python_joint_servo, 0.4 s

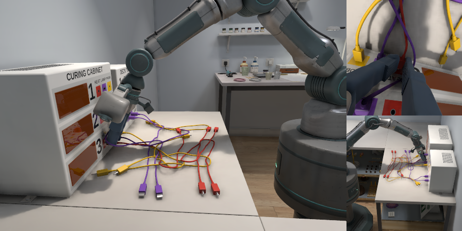R joints -38 43 80 0 34 13, 617 455 51, 31 24 -92, -43 90 9, 12. Torso joints 38. Base. Camera 164 904 314, 45 -84 -30, -88 -47 -3
arm.servo_j([-0.660, 0.758, 1.389, -0.004, 0.590, 0.234])
arm.gripper.move(0.012)
torso.move(0.038)
base.move(0.000, 0.000, 0.000)

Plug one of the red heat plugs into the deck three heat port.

arm.servo_j([-0.657, 0.796, 1.321, -0.008, 0.621, 0.229])
arm.gripper.move(0.000)
